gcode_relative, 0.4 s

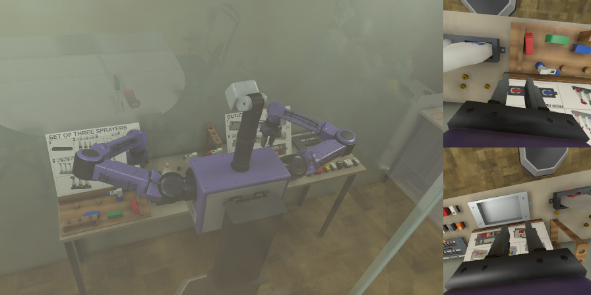R 405 -336 274, 1 0 -100, -4 100 0, 34. L 441 307 176, 1 0 -100, 7 100 0, 34. Base. Camera -717 455 1361, 68 -33 -65, -34 -93 12

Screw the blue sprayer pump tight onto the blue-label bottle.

T2 G91 G1 X5.6 Y49.2 Z-36.6 A-0.1 B0.2 C49.5 S34.1
